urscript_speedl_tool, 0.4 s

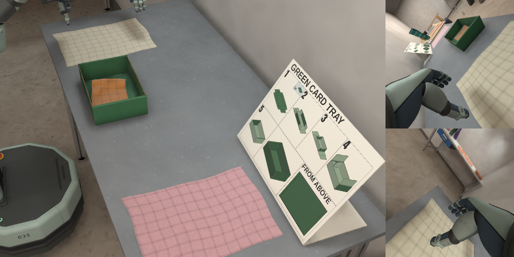R -462 847 1519, 0 100 1, -40 -1 92, 70, tips 13 -2 105, 17 81 105, 4 81 105, -11 81 102. L -212 846 1626, 1 100 0, -41 1 91, 70, tips 12 2 104, 18 -81 105, 4 -80 105, -10 -82 102. Base. Camera 982, 1 68 73, 100 -2 0

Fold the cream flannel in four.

speedl(in_tool([-0.002, 0.000, 0.052, 0.00, 0.00, -0.02]), a=5) # right
rq_move(54) # right
set_thumb([0.001, 0.006, 0.000]) # right
set_index([0.000, -0.008, 0.000]) # right
set_middle([0.000, -0.008, 0.001]) # right
set_ring([-0.001, -0.012, 0.000]) # right
speedl(in_tool([-0.003, 0.005, 0.051, 0.00, 0.00, 0.00]), a=5) # left
rq_move(67) # left
set_thumb([-0.001, -0.014, 0.000]) # left
set_index([0.000, 0.016, 0.000]) # left
set_middle([0.000, 0.013, 0.000]) # left
set_ring([0.000, 0.011, -0.001]) # left
set_base([0.000, 0.000, 0.000])
